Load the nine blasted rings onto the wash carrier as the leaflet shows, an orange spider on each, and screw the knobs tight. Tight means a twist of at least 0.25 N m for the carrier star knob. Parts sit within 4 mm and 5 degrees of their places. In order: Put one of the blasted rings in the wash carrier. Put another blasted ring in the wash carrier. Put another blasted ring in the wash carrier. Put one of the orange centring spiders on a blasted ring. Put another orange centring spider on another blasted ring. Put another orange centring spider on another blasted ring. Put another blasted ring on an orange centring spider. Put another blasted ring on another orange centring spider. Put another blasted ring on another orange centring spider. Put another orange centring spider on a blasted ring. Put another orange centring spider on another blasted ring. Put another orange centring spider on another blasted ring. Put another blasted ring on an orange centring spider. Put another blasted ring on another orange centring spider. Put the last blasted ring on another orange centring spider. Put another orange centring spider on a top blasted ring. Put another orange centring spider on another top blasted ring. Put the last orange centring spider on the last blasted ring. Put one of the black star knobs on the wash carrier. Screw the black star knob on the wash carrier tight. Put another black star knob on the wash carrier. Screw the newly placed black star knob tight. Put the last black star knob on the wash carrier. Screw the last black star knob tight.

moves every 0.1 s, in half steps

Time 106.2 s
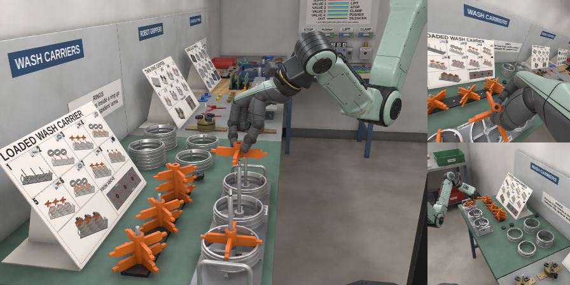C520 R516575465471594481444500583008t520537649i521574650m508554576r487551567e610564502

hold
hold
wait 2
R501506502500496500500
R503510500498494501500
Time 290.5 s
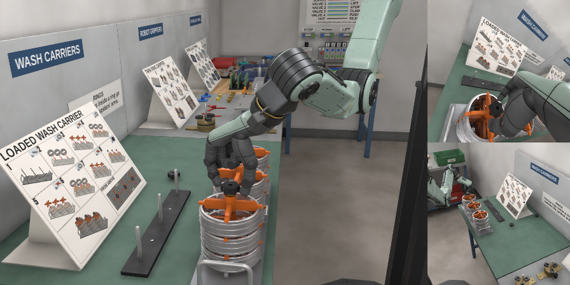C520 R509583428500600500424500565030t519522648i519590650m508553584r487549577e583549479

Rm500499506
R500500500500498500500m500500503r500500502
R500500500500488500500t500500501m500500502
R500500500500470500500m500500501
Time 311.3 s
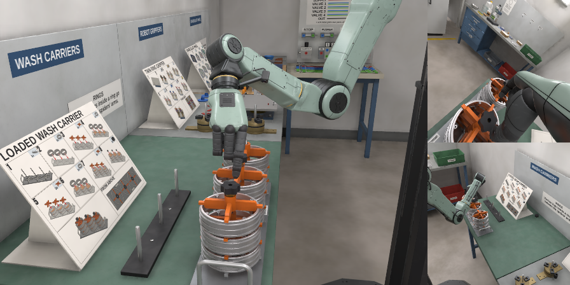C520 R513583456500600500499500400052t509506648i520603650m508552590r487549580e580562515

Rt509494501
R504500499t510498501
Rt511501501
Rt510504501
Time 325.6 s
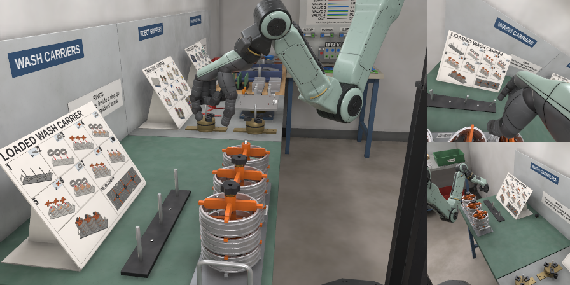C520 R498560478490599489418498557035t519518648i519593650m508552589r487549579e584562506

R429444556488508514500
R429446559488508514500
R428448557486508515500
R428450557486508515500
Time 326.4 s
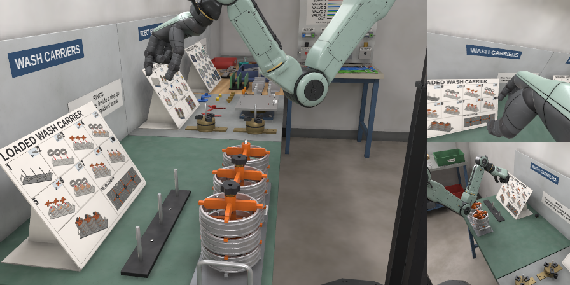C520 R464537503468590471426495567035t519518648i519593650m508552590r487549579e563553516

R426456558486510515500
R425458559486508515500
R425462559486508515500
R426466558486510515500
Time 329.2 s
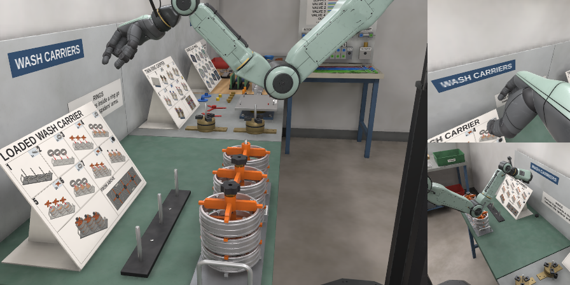C520 R431536527447574459436496577035t519518648i519593650m508552590r487549579e549552531

R500540500e502542499
R500542500e502542499
R500540500e500542500
R500542500e502544499
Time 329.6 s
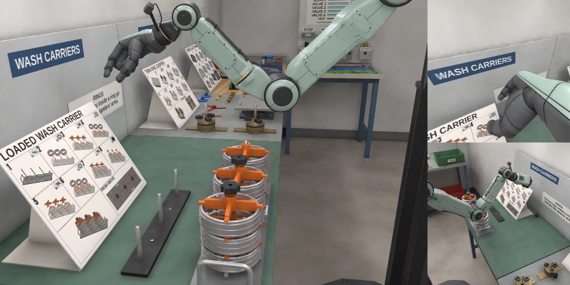C520 R431545527447574459436496577035t519518648i519593650m508552590r487549579e549561531

R500542500e502544499
R500542500e502542499
R500540500e500540500
R500538500e500540500
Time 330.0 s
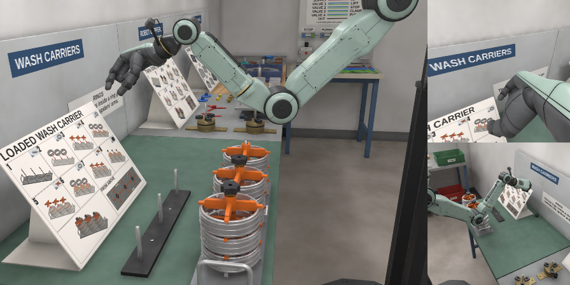C520 R431555527447574459436496577035t519518648i519593650m508552590r487549579e549570531

R500540500e500542500
R500540500e500542500
R500542500e502542499
R500538500e500540500
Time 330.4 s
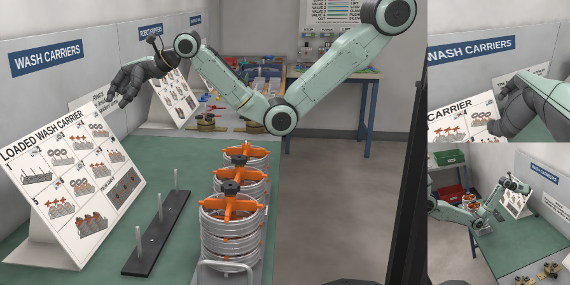C520 R431564527447574459436496577035t519518648i519593650m508552590r487549579e549579531

R500534500e497538500
R500524500e494534499
R500512500
hold
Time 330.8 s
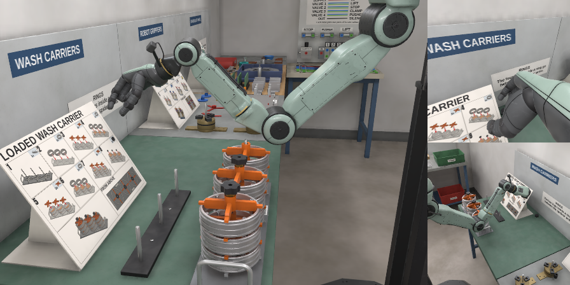C520 R431568527447574459436496577035t519518648i519593650m508552590r487549579e548586531

hold
hold
hold
R500502500
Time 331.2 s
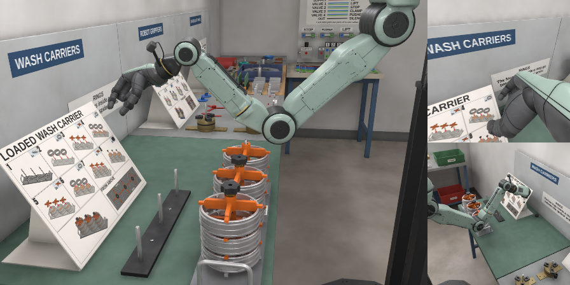C520 R431568527447574459436496577035t519518648i519593650m508552590r487549579e548586531

R498496501
R497482502500500503500
R485470514496502505500
R464460529492504506500
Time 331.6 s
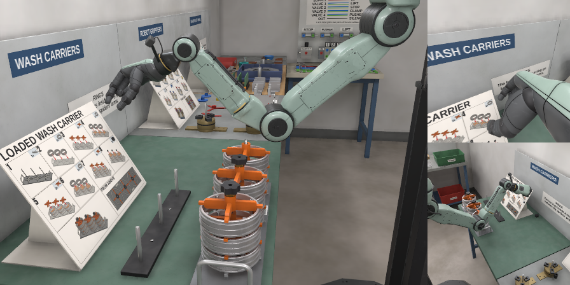C520 R428563529445572459437496577035t519518648i519593650m508552590r487549579e547584531

R445462544489506508500
R431472555487508512500
R426492561486508515500
R426512561486508515500
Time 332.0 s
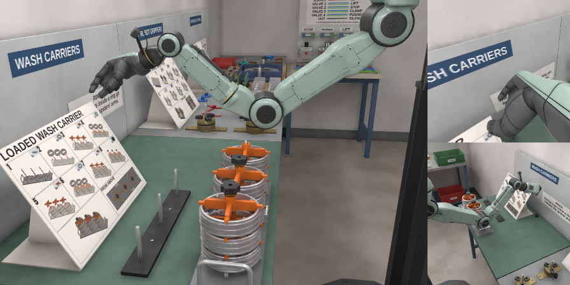C520 R413559541437563455441498581035t519518648i519593650m508552590r487549579e540576537

R437538553488508514500
R452562539490508510500
R470582523493506508500
R487596510
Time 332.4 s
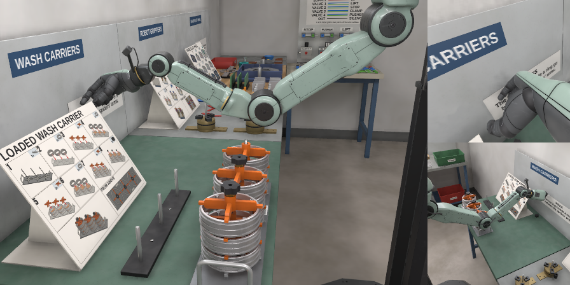C520 R403573548432556453444500583035t519518648i519593650m508552590r487549579e540575542

R498604504
R500604500
R502604499
R502604499
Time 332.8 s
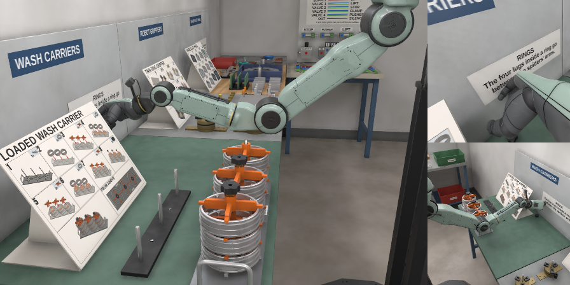C520 R403596548431556454444500583035t519518648i519593650m508552590r487549579e545581541

R500598500
R500592500
R501580502
R503564500
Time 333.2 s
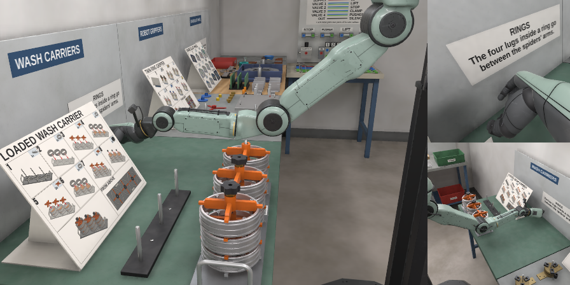C520 R403615549431556454444500583035t519518648i519593650m508552590r487549579e546583541

R501544502
R500528500
R500514500
hold
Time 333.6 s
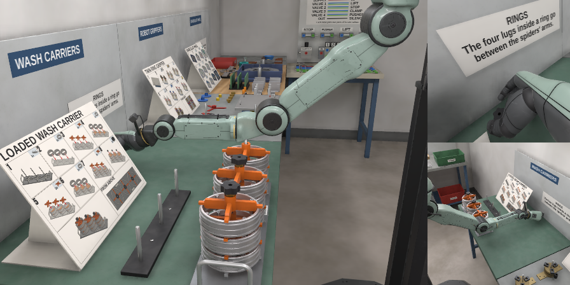C520 R403620549431556454444500583035t519518648i519593650m508552590r487549579e546582541

hold
hold
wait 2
R500510500t500504500i500496500
R500520500t500505500i500495500
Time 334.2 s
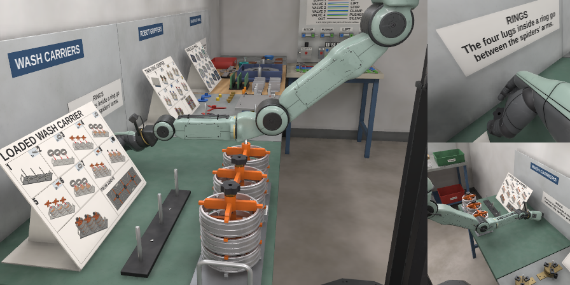C520 R403621549431556454444500583034t519519648i519593650m508552590r487549579e546582541

R500524500t500505500i500495500
R500524500t500504500i500495500
R501520502t500503500i500495500
R501512502t500503500i500495500
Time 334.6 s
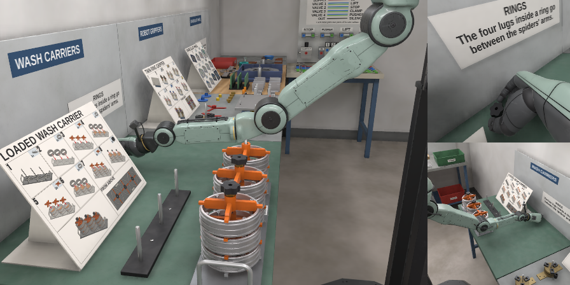C520 R403626549431556454444500583026t519524648i519586650m508552590r487549579e545581541

Rt500503500i500495500
R500506500t500504500i501495500
Rt500504500i501495500
Rt500504500i501495500
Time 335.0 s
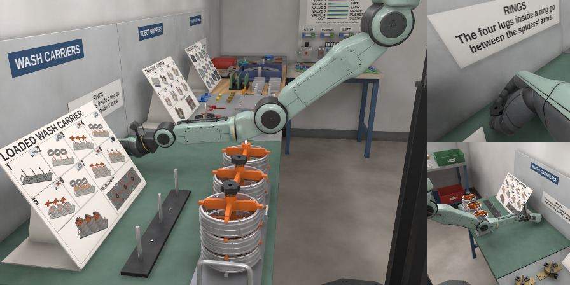C520 R403626549431556454444499583019t520528649i520581650m508552590r487548579e545581541

R500504500t500499500i500499500
Rt500504499i500495498m500500499
Rt501508498i501491497m500500496r500500497
Rt501512498i501490497r500500496
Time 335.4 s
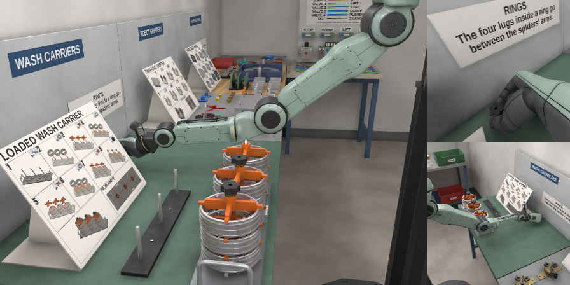C520 R403626549431556454445499583018t519528648i520578649m508552588r487548579e545581541

Rm500500496
Rm500500496r500500497
Rm500500496r500500497
R502498499m500500496r500500497
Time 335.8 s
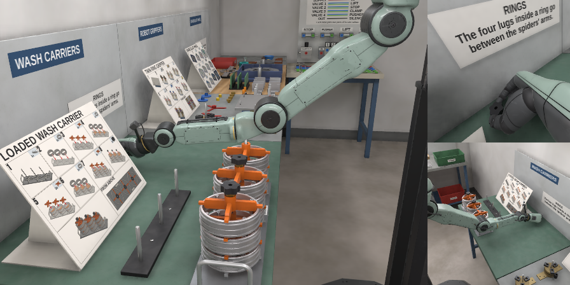C520 R403626549431556454444500583017t520529648i520579649m508552583r486549574e545581541

R500488500i502490498m500500496r500501497
R500472500t500508498i501492498m500500496r500501497
R500454500t500505499i500495499m500500496r500501497
R500434500t500503499i500496499m500501498r500501498
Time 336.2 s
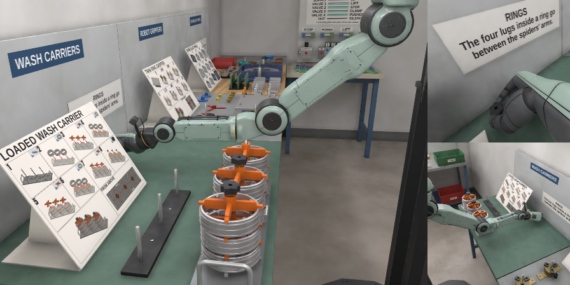C520 R403621549431556454445500583017t519529648i520579650m509552578r486550570e546583541

R499414498t501504500m500501500
R500402500m500501502r500501500
R502398499t502506499i501494499m500500501
R506396498t501507499i501493499m500500499r500501499
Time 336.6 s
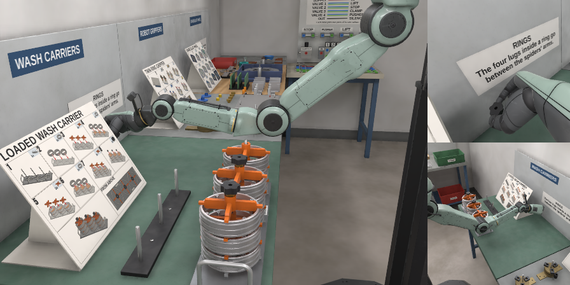C520 R403600549431556454445500583018t519529649i520579650m509553578r486551569e546583541

R511396494500498500500t501508498i501492498
R518398491500496500500t500509498i501491498m500501498
R529402488500494500500t501510498i502490498r500500499
R546414481500494500500
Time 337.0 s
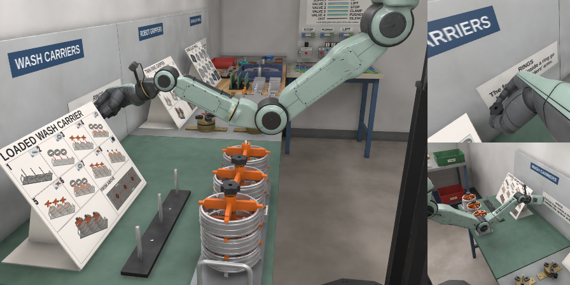C520 R407578547432556453443500582018t519529648i520579650m509554576r486551568e545582541

R559430475500492500500t501511498i501489497
R570458470500490500500i501489497
R572486469500488500500
R558514474499490498500
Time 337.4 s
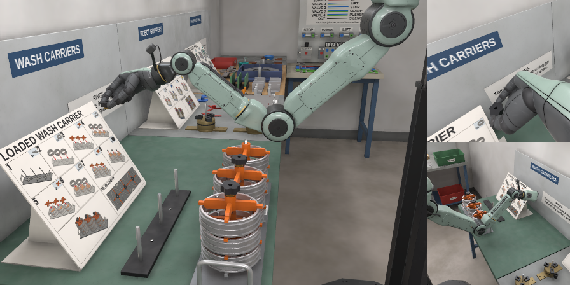C520 R422568541434556449438499579018t519529648i520578650m509554576r486551568e551588540

R538530481499492498500
R520530490
R509522496t501510498i501491498
R502512499t501506499i501494499
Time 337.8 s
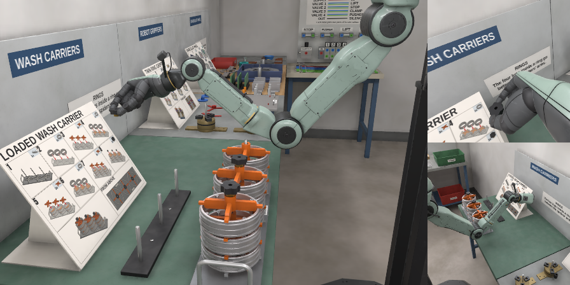C520 R428573538436556447436500577018t519529648i520578650m509554576r486551568e557593539

Rt501505499i500496499m500500501r500500501
R500500500i501495499m500499502r500500502
Rm500499503r500499502
Rr500499502
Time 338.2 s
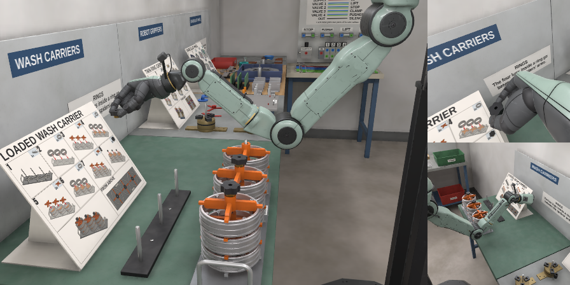C520 R428574538436556447436500577018t519529648i521579650m509553578r486551570e557593539

R500492500e500492500
R500476500e500478500
R500462500e500464500
R502452499e497456500
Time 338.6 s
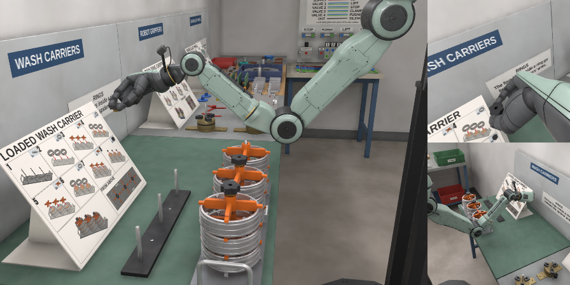C520 R428567538436556447436500577018t519529648i521579650m509553579r486550570e557589539

R502448499e497456500
R500454500e497458500
R500460500e500460500
R500462500e501460502
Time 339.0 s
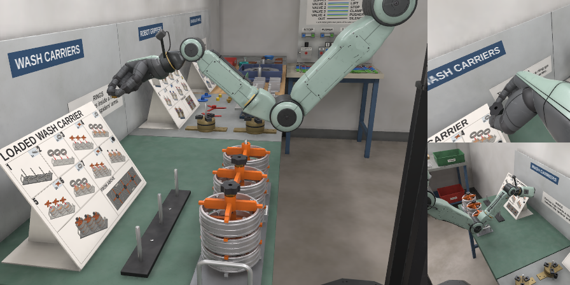C520 R428557538436556447436500577018t519529648i521579650m509553579r486550570e556579539

R500460500e501460502
R500460500e500460500
R500466500e503462500
R500478500e507470500
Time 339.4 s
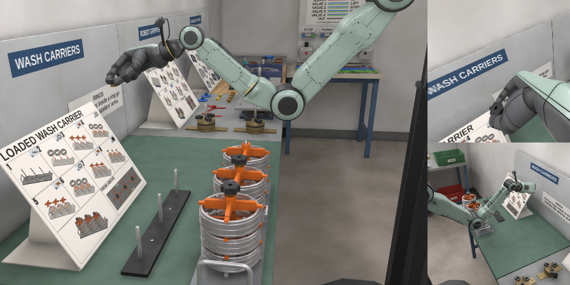C520 R428549538436556447436500577018t519529648i521579650m509553579r486550570e556570539

hold
R500498500
hold
hold
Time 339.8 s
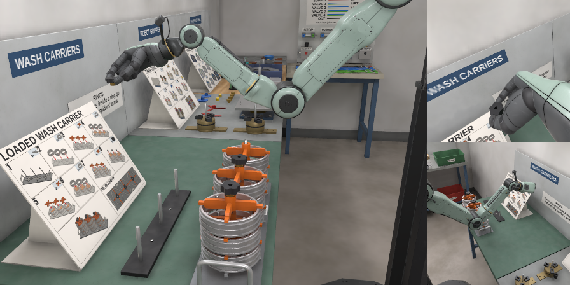C520 R428549538436556447436500577018t519529648i521579650m509553579r486550570e557568539

hold
B498500500
B489500500
B475500501
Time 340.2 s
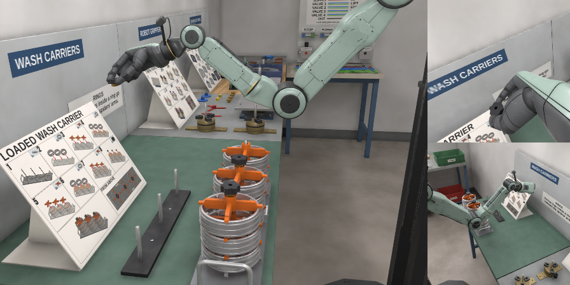C520 R430550537437556447436500577018t519529648i521579650m509553579r486550570e559568538

B464500500
B461500500
B466500500
B478500500
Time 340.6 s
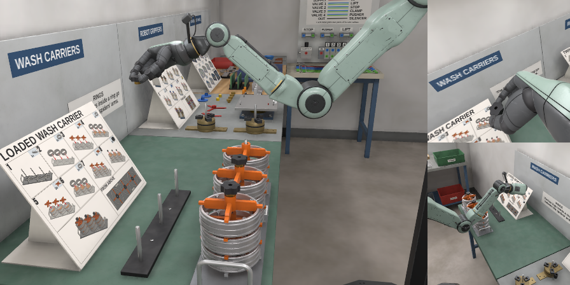C520 R448547534436556447436499577018t519529648i521579650m509553579r486550570e574568536

hold
hold
hold
hold
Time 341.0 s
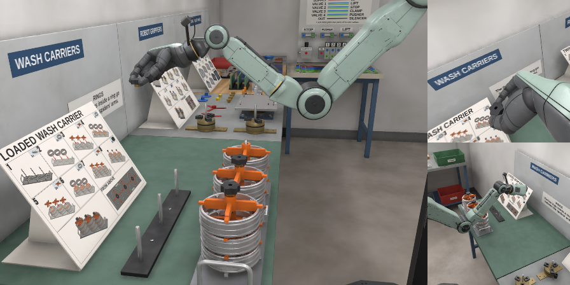C520 R446549534437556447436500577018t519529648i521579650m509553579r486550570e576568535

hold
hold
R498502501
hold
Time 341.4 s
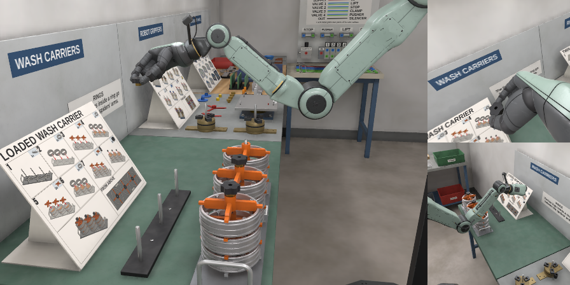C520 R447549534437556447436500576018t519529648i521579650m509553579r486550570e576568535

hold
hold
R510488497
R520482493500498500500t502505500
